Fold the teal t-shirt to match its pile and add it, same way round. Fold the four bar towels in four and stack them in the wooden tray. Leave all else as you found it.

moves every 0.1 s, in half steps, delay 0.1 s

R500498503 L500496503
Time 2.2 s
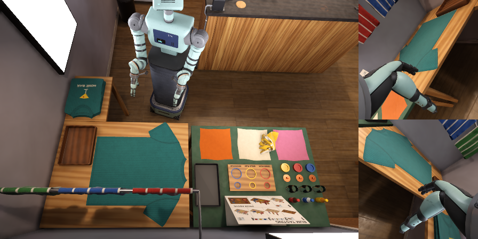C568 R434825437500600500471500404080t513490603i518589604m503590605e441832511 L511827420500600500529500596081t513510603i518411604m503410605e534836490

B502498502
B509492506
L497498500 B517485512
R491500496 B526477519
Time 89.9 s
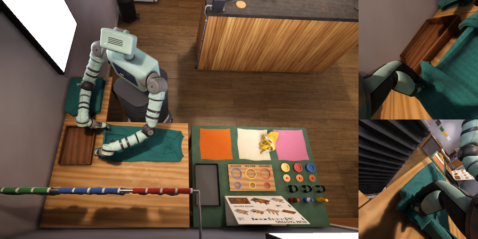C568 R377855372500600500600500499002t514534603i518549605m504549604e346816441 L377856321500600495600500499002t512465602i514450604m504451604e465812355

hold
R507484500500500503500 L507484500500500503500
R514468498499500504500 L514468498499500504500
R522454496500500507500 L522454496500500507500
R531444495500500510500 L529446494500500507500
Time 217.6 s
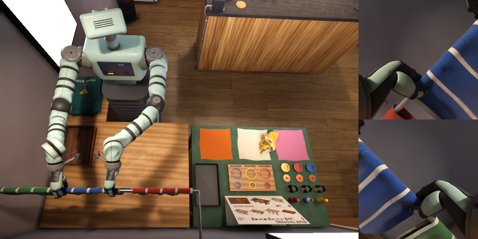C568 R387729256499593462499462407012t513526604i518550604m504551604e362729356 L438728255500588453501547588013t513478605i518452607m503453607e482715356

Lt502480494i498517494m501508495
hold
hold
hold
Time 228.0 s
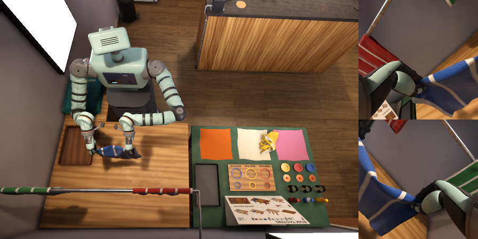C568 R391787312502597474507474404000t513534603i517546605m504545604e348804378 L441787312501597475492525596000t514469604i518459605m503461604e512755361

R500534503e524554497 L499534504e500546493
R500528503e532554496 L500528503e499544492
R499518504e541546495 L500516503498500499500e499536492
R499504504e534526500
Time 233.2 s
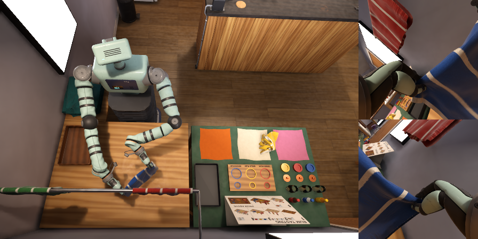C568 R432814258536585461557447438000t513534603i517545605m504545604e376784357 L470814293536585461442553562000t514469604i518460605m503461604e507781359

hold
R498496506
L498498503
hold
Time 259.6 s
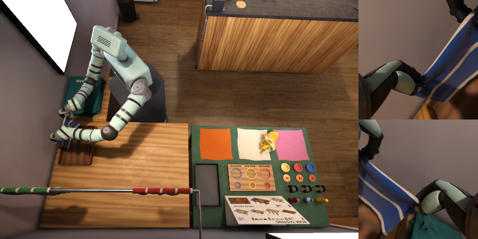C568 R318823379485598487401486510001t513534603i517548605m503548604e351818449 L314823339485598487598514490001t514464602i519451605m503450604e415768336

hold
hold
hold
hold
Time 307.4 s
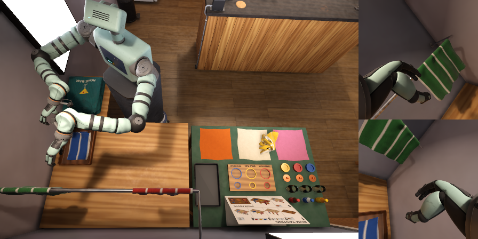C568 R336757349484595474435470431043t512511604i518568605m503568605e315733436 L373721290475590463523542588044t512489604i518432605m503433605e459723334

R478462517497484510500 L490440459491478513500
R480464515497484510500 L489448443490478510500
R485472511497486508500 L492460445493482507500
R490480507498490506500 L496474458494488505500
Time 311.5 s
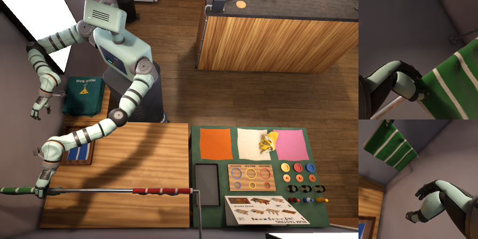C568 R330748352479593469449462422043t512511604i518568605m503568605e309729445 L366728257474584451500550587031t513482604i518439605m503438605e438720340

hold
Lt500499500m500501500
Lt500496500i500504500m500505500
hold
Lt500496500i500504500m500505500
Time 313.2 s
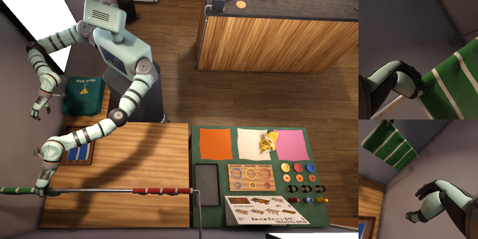C568 R330748352479593469449462422043t512511604i518568605m503568605e309729445 L365729257474584452500550587013t512473604i517448604m503449604e438720340

Lt502485495i500508498m501504499
hold
hold
Lm500505498
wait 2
L504494505
L504492505
L503490507
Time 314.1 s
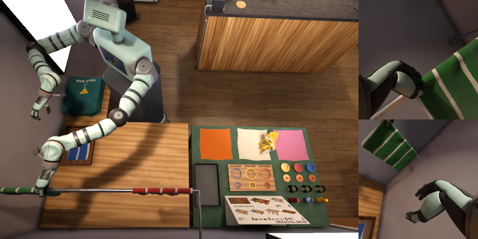C568 R330748352479593469449462422043t512511604i518568605m503568605e309729445 L365729257474584452500550587012t513474604i518449605m504449605e438720340

L504490508
L506488509t502484495i499508497
L506486509
L505486511
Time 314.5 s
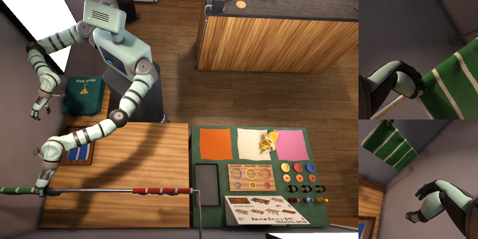C568 R330748351479593469449462422043t512511604i518568605m503568605e309729445 L366728257475584452500550587013t513474604i518449605m504449605e439720339

L506484512
L506484512
L507482515t502482494
Lm500505498
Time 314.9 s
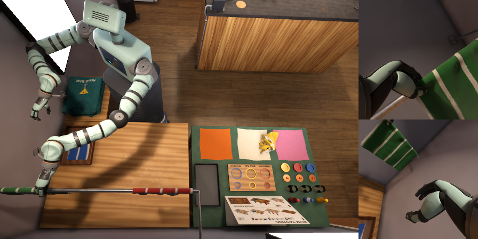C568 R330748351479593469449462422043t512511604i518568605m503568605e309728445 L366728257475584452500550587014t513475605i517449604m504449605e439720339

L506486512
R501496506 L505490511
L504496505t501488496i500504499m500505498
hold
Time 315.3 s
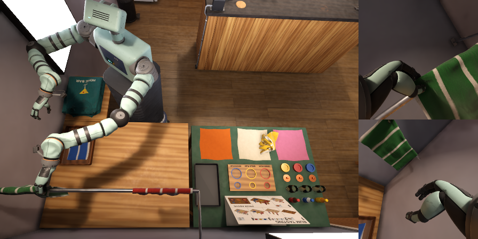C568 R330747353479593468449462423043t512511604i518568605m503568605e309728445 L367725259474583451500551586001t514466602i517454603m503451604e440719339

L501502498t500495498m500503499
L503500502t500494498i500504499
L504498505t501493497i500505498m500504499
L504496505t501492497
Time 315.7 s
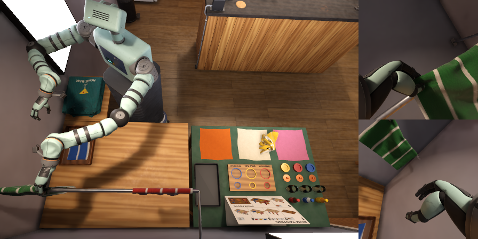C568 R330748352479593469449462422043t512511604i518568605m503568605e309729445 L367724259474584451500550586000t514465602i517453603m503452604e440719339

hold
hold
Lt500492497i500506498
Lm501504499
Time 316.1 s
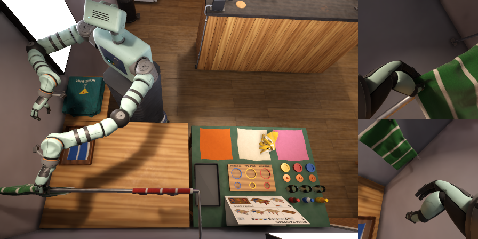C568 R330748352479593469449462422043t512511604i518568605m503568605e309729445 L367724259474584451500550586000t514464602i517453603m503452604e440719339

hold
hold
L502498504t500491497
hold
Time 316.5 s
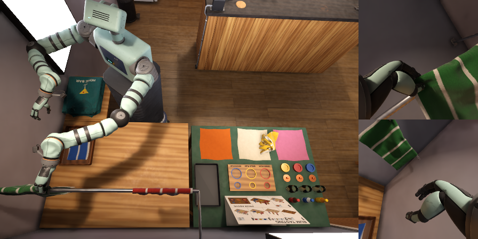C568 R330748352479593468449462422043t512511604i518568605m503568605e309729445 L367724259474584451500550586000t514464602i518453604m504453605e440719339

hold
Li499507498m500505498
hold
L502496504t500491496
L502494504i500507497
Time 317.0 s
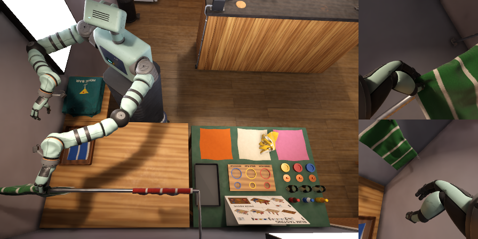C568 R330748352479593468449462422043t512511604i518568605m503568605e309729445 L367724259474584451500550586000t514464603i517453604m504452605e440719339

L502492504
L504490505
L504488505
L504488505
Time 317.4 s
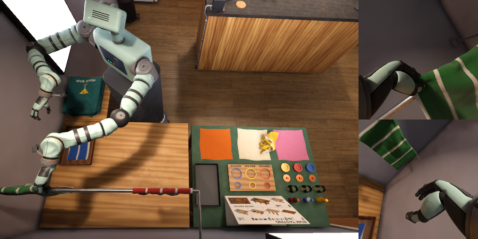C568 R330748352479593469449462422043t512511604i518568605m503568605e309729445 L367723259474584451500550586000t514464602i518453604m504454604e440719339

L504488505
L504488505
L505490503
L503492502
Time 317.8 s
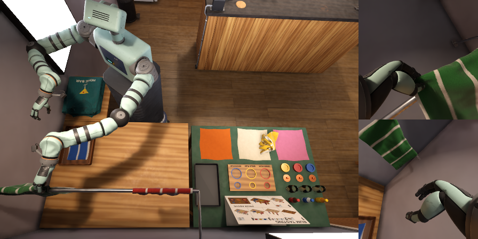C568 R330748352479593468449462422043t512511604i518568605m503568605e309729445 L367721259474584452500550587000t514464602i518453604m504454604e440718339

L502494504
hold
hold
hold
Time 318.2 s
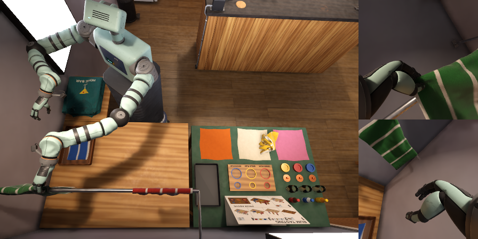C568 R330748352479593469449462422043t512511604i518568605m503568605e309729445 L367721259474584452500550587000t514464602i518453604m504454604e440718339

hold
hold
L505496503
hold
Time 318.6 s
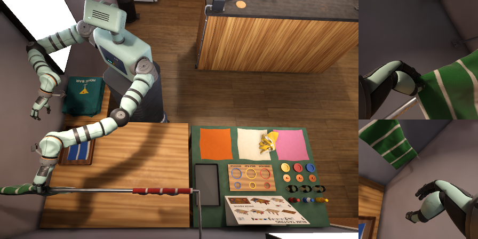C568 R330748352479593469449462422043t512511604i518568605m503568605e309729445 L367721259474584451500550586000t514464602i518453604m504454604e440718339

hold
hold
hold
L511496505
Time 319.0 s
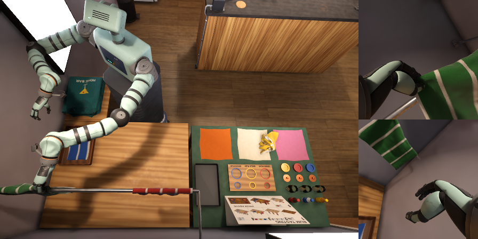C568 R330748352479593469449462422043t512511604i518568605m503568605e309729445 L368721259474584451500550586000t514464602i518453604m504454604e441718339

L521496505
L534496504
L542498503501498498500
L545498502
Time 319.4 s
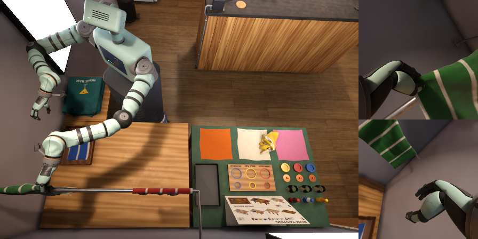C568 R330748352479593468449462422043t512511604i518568605m503568605e309729445 L372721259474584451500550586000t514464602i518453604m504454604e446719337

L544496504501500498500
L544496504
L544498504501498498500
L544498504502498497500
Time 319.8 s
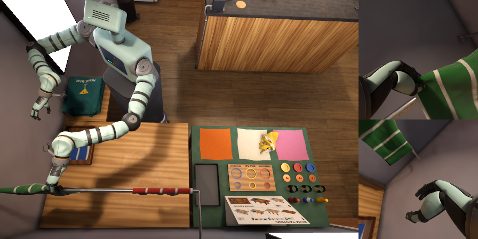C568 R330748352479593469449462422043t512511604i518568605m503568605e309729445 L383721259476584452500550587000t514464602i518453604m504454604e457721334

L542496503e535496495
L542496503500500497500
L544496504
L544496504501498498500
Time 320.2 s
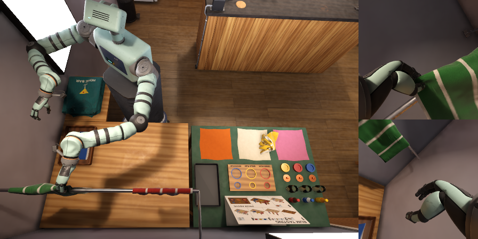C568 R330748352479593469449462422043t512511604i518568605m503568605e309728445 L391721259478585452500549587000t514464602i518453604m504454604e464721333

L542496503
L542496503501500498500
L544496504
L542496503501498498500
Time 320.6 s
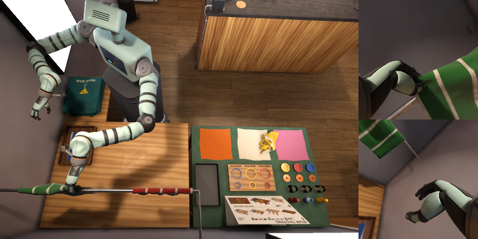C568 R330748352479593469449462422043t512511604i518568605m503568605e309729445 L400721259479585452500549587000t514464602i518453604m504454604e472721333

L542496503
L542496503500498497500
L541496505501498496500
L543496506
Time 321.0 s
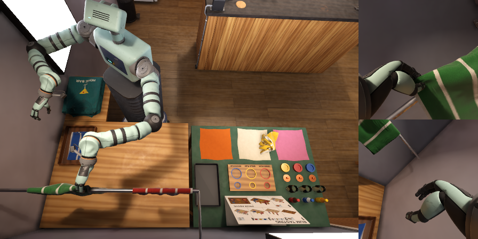C568 R330748352479593469449462422043t512511604i518568605m503568605e309729445 L410721259480586452500549587000t514464602i518453604m504454604e481721334

L544496504
L542496503501500498500
L542496503
L541496505501498498500
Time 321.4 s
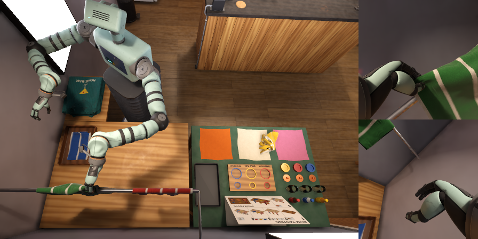C568 R330748352479593469449462422043t512511604i518568605m503568605e309729445 L419721259482586452500548588000t514464602i518453604m504454604e488721336

L541496505
L541496505e531486512
L541496505501500498500
L544494504501498496500
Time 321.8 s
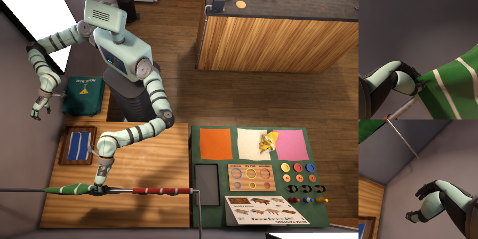C568 R330748352479593469449462422043t512511604i518568605m503568605e309729445 L428721259483587453500548588000t514464602i518453604m504454604e496719339

L544494504
L541496505
L539496503501500498500
L532496503
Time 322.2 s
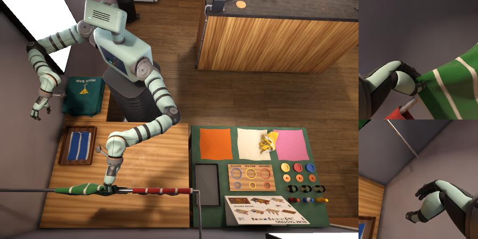C568 R330748352479593469449462422043t512511604i518568605m503568605e309729445 L438721259485587453500548588000t514464602i518453604m504454604e503717342

L524496505
hold
L502496504
hold
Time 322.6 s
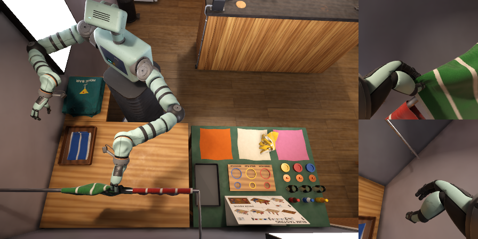C568 R330748352479593469449462422043t512511604i518568605m503568605e309729445 L444721259486587453500547588000t514464602i518453604m504454604e507715344

hold
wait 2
L499496504
hold
hold
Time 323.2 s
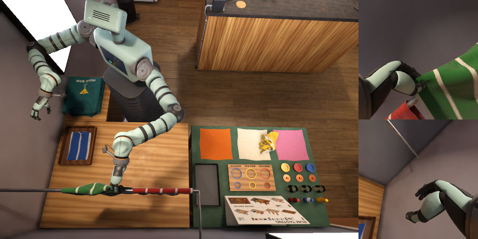C568 R330748352479593469449462422043t512511604i518568605m503568605e309729445 L443721259486587453500547588000t514464602i518453604m504454604e507716344

L497496505
L495496504 B500500501
L492496504 B500500502
L489496505 B500500504
L485494504500502500500 B500500506
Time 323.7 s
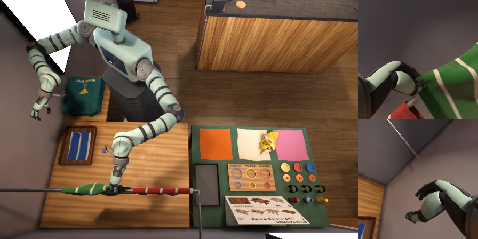C568 R330748351479593468450462422043t512511604i518568605m503568605e309729445 L443721259486587453500547588000t514464602i518453604m504454604e506716344

L480494503500504500500 B501500508
L476496503500504500500 B501500510
L470498501498504499500 B500500511
L466496500498506499500 B500500512
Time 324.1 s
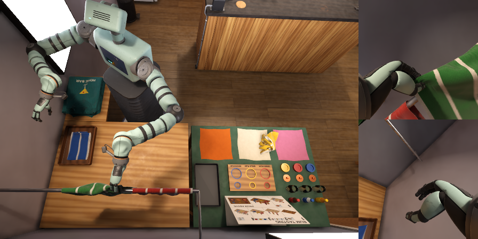C568 R333748349480593468452462421043t512511604i518568605m503568605e309729442 L443721259486588454500547588000t514464602i518453604m504454604e506717344

L463494503500506500500 B501499514
L460496504499506502500 B501499516
L456496503499506502500 B501500517
L453496501500508500500 B501500518
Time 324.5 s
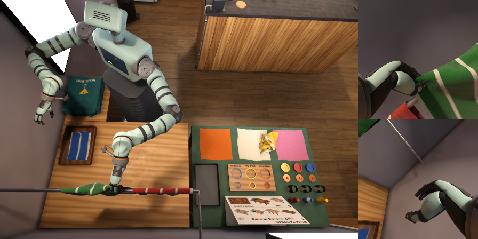C568 R337748345481593467455462419043t512511604i518568605m503568605e309729436 L443721259486587453500547588000t514464602i518453604m504454604e505718344

L451498500500508500500 B501500519
L448496500500508500500 B500500520
L444494502500510500500 B500500522
L444496502498510499500 B501499523
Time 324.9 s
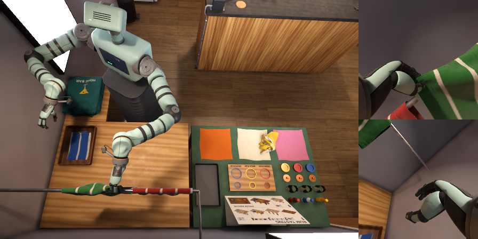C568 R343748340483593466460462417043t512511604i518568605m503568605e310729429 L443721259486588454500547588000t514464602i518453604m504454604e504720345

L443496504497508500500 B501499523
L440496502499508502500 B501500523
L438496500500510500500 B501500523
L440498499500510500500 B501499523
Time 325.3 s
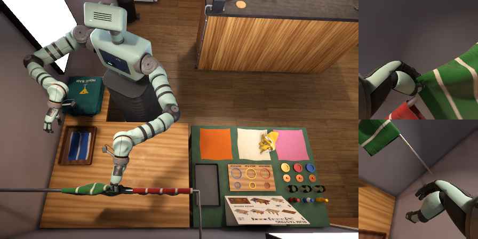C568 R350748334486593465466462414043t512511604i518568605m503568605e311729421 L443721260486587453500547588000t514464602i518453604m504454604e502721347

L441496500499510502500 B501499524
L440494502498510499500 B501500524
L439494503498510499500 B501500524
L442496503500508500500 B501500523
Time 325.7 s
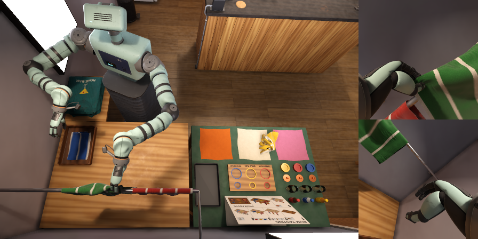C568 R360748328489593464473462411043t512511604i518568605m503568605e314729410 L443721259487587453500547588000t514464602i518453604m504454604e500721349

L443496501499508502500e459490488 B501499523
L443496501499510502500e463492491 B501499522
L444496502500510500500 B501500521
L447498502500508500500 B501500521
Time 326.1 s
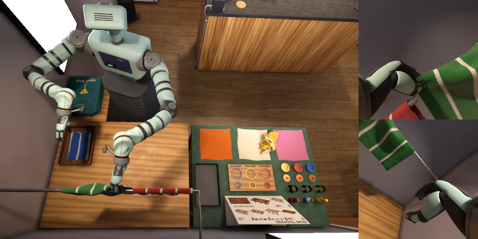C568 R367748324491593463479462410043t512511604i518568605m503568605e316728404 L444720259486587453500547588000t514464602i518453604m504454604e498720351

L451496500500506500500 B501500520
L454496499500508500500 B501500519
L456496500499508502500 B501500517
L459496503499506502500 B501499516
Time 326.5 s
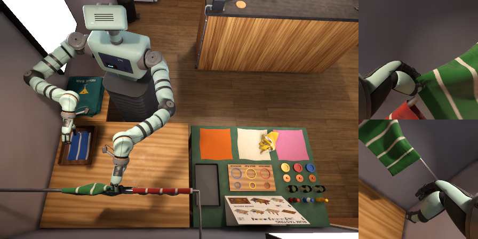C568 R376748320494593463485462409043t512511604i518568605m503568605e319728396 L444721259486587454500547588000t514464602i518453604m504454604e496720354

L463496503498506499500 B500499515
L466496503498506499500 B500500513
L470496504500504500500 B501500512
L476496503500504500500 B501500510
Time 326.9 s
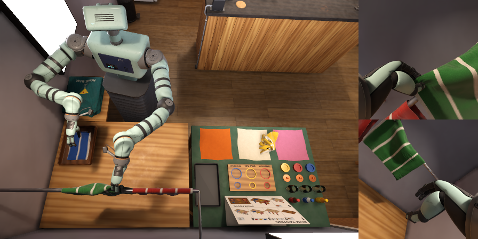C568 R380748318495593463488462408043t512511604i518568605m503568605e321728392 L444721259486587453500547588000t514464602i518453604m504454604e495719355

L480496501 B500500509
L482496502500502500500 B500500507
L488496504 B500500505
L492496504 B500500503
